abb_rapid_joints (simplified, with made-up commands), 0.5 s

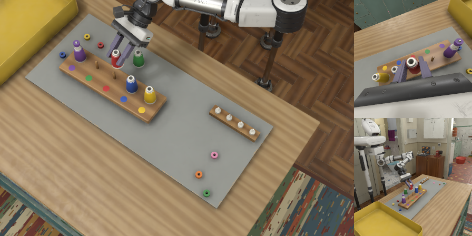R joints -24 99 92 122 131 69 -80, 715 -329 131, 65 -38 -66, -50 -87 0, 30. Torso joints 597. Camera 1439 16 1319, -44 -10 -90, -24 97 1
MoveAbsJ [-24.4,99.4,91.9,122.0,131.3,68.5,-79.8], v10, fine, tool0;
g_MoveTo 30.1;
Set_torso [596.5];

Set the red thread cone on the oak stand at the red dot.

MoveAbsJ [-22.4,96.3,95.2,118.2,135.3,66.5,-79.5], v80, fine, tool0;
g_MoveTo 0.0;
